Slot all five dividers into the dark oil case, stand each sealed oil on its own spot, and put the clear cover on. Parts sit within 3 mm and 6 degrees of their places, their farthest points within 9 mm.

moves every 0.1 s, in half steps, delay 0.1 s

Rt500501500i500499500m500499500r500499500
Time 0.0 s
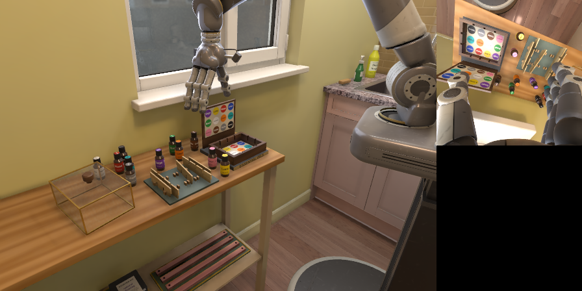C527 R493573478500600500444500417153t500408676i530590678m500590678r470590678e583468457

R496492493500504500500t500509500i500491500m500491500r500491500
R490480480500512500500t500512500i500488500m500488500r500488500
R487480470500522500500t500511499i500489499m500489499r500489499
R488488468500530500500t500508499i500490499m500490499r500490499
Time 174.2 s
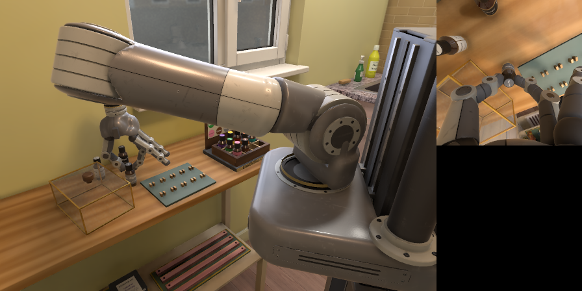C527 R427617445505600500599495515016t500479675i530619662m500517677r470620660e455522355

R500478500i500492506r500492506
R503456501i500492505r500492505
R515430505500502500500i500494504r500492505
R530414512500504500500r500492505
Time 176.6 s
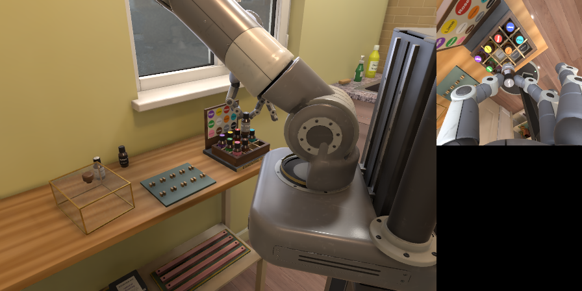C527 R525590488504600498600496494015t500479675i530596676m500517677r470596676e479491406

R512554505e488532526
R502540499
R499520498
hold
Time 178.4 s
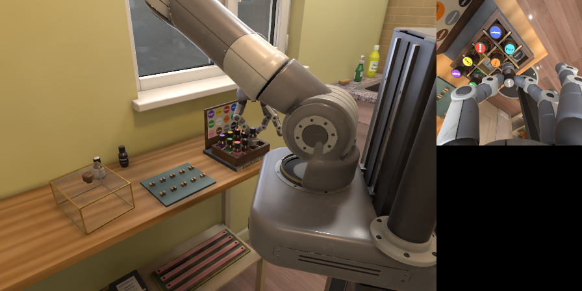C527 R530607490505600498600495494015t500479675i530596676m500517677r470596676e477499415

R502530499
R499518498
hold
R500500500
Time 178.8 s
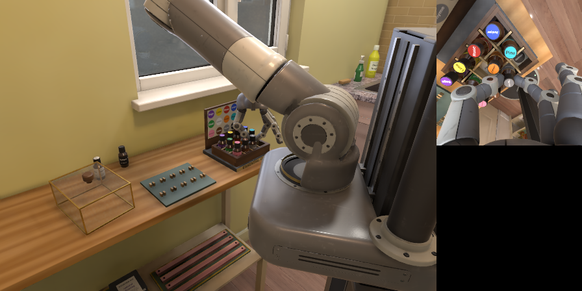C527 R530614490505600498600495494015t500479675i530596676m500517677r470596676e476503417

hold
hold
R500502500t500513495i500499500m500481493r500499500
Rt500504499m500494498
Rt500499500i500501500m500501500r500501500
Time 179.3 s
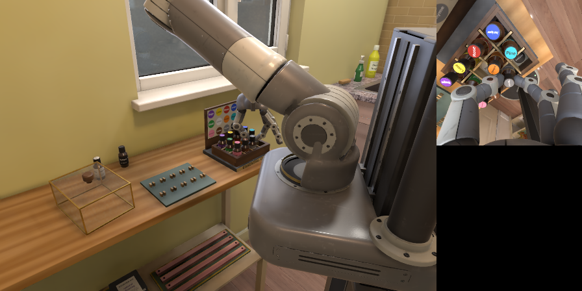C527 R530614490505600498600495494015t500479675i530596676m500517677r470596676e476503417

Rt500498500i500501500m500502500r500501500
Rt500497500m500502500
hold
R500498500t500496500m500503500
R500480500t500487500i500514492m500513500r500514492
R495460499t500486501i500517490m500515501r500521487
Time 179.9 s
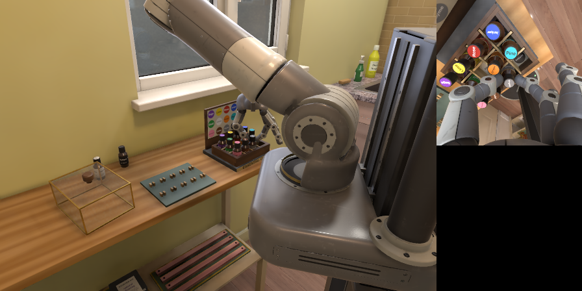C527 R530614490505600498600495494023t500475675i530596676m500521677r470596676e476503417

R472448491500502500500i500516490m500513501r500520487
R444446484i500515489r500515489
R417464477500504500500t500497500i500513490r500510492
R403486474500506500500t500498500e462510436
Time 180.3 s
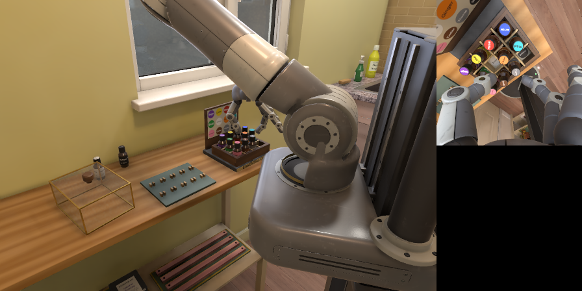C527 R524603488505600499600495493050t500463676i530614665m500536678r470617663e475498409

R398498472500506500500i500505496r500504497e461520437
R396500473500506500500i500502498e467520440
R398500472498506501500e472520445
R398500472498506501500
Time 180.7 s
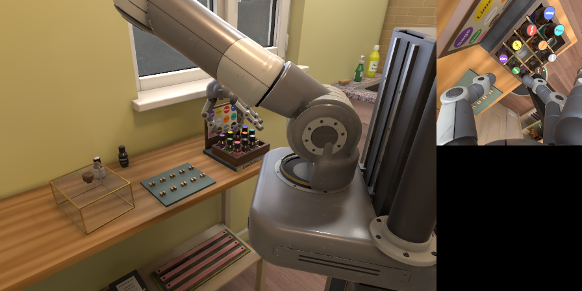C527 R501601482505600499599495488052t500461676i530624657m500537678r470625657e467501395

R398502472500506500500
R398502472500504500500
R398500472501504502500
R399500474501506502500
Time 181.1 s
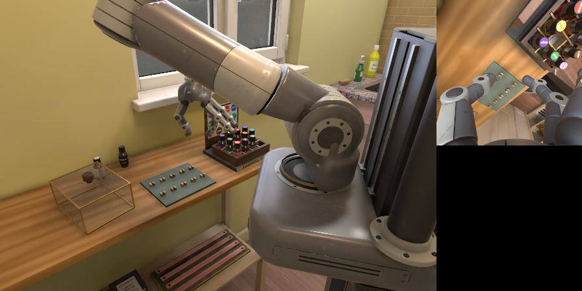C527 R481602477505600499599494484052t500461676i530624657m500537678r470625657e461506383

R399500474498506501500
R400500473498506501500
R398500472501506502500
R398500472501506502500e486532476
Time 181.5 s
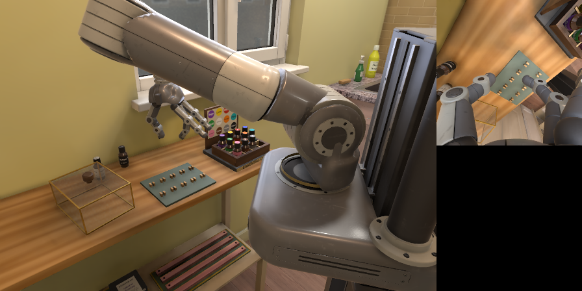C527 R455602470505600498598494479053t500461676i530624657m500537678r470625657e458511375

R398500472e486532485
R399500474498504501500
R399500474501506502500
R399500474501506502500
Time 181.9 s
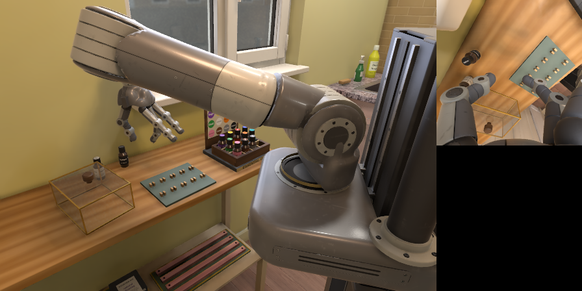C527 R432601464506600498597494475053t500461676i530624657m500537678r470625657e455518372

R398502472499506503500
R400504473501506502500
R407516476501504502500
R418528479499504503500
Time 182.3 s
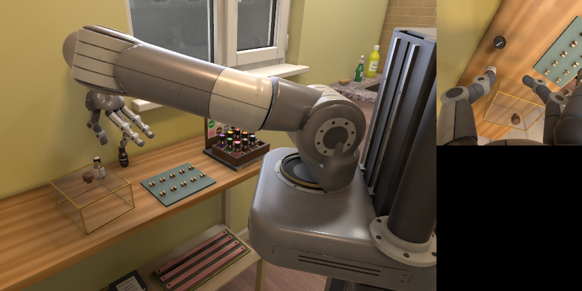C527 R412602459506600498595494470053t500461676i530624657m500537678r470625657e453525373

R447534489
R477534497e492532507
R496520500501500502500e496518498
R500506500e498506497
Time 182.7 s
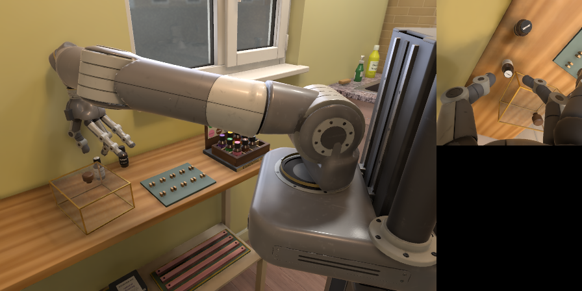C527 R397608455506600498595494468053t500461676i530624657m500537678r470625657e451533377

hold
R501500502
hold
hold
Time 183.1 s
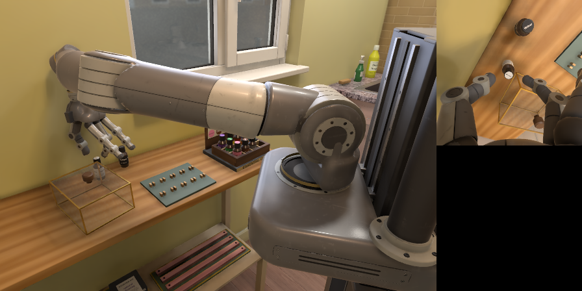C527 R397610455505600498595495468053t500461676i530624657m500537678r470625657e451534376

R500514500t500508500m500492500
R500528500t500512500m500488500
R500532500t500512500m500488500
R502526499t500512500m500488500
